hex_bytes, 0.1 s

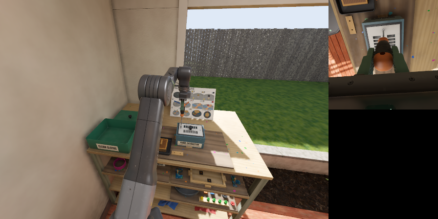R 121 427 737, 0 100 -1, 17 1 98, 31. Camera 1577, 0 52 86, 100 0 0

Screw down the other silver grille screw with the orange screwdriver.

8067FD82180480378CCE5
